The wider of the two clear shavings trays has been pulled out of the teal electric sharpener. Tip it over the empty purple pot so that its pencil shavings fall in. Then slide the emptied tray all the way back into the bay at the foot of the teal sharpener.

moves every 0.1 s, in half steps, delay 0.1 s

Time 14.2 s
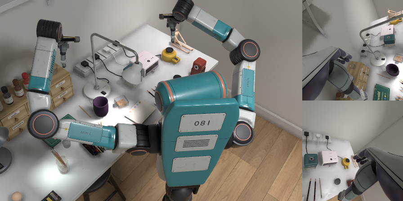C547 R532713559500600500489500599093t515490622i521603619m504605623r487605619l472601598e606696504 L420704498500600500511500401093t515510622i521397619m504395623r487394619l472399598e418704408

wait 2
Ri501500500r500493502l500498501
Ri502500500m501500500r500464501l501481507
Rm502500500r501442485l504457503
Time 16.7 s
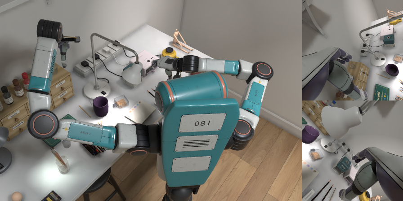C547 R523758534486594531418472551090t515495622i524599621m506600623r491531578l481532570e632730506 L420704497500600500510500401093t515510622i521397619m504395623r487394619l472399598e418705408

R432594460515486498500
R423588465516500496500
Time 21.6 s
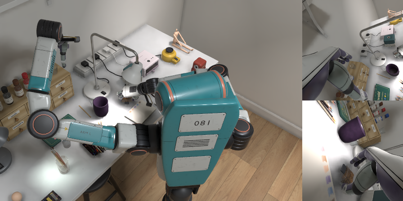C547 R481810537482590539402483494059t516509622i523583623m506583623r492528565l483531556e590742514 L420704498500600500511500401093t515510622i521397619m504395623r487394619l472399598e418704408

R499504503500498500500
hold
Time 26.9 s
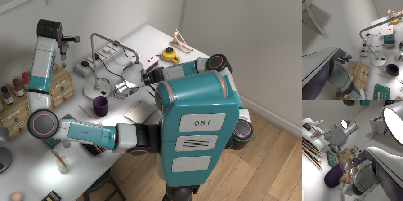C547 R474784521434574491433436462059t515510622i524582623m507583623r492528565l483531557e587726513 L420704498500600500511500401093t515510622i521397619m504395623r487394619l472399598e418704408

R452472460471468509500e435548491
R447474463467476503500e433554487
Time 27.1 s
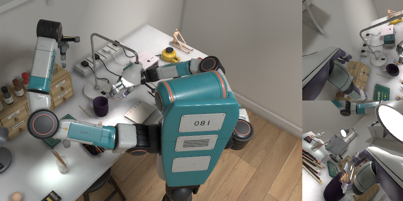C547 R470781516433570474441429461059t515510622i524582623m507583623r492528565l483531557e580728512 L420704498500600500511500401093t515510622i521397619m504395623r487394619l472399598e418704408

R446478469463486496500e438552484
R451488477464496488500e454546484
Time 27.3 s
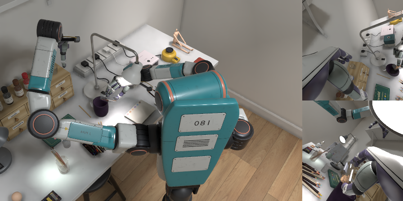C547 R462777511437564456446423467059t515510622i524582623m507583623r492528565l483531557e572734511 L420704498500600500511500401093t515510622i521397619m504395623r487394619l472399598e418704408

R461496488467506482500e476536490
R475498496475510484500e495522496
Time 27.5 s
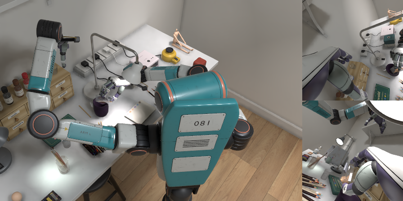C547 R457776508440560447442422477059t515510622i524582623m507583623r492528565l483531557e567739509 L420704498500600500511500401093t515510622i521397619m504395623r487394619l472399598e418704408

R488498500485508490500e502510499
R496500500493506495500
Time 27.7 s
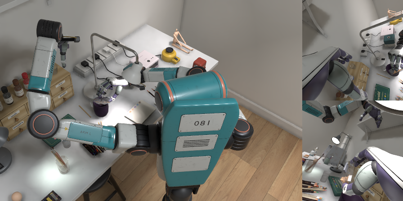C547 R455776508442559444437424486059t515510622i524582623m507583623r492528565l483531557e565742509 L420704498500600500511500401093t515510622i521397619m504395623r487394619l472399598e418704408

hold
hold
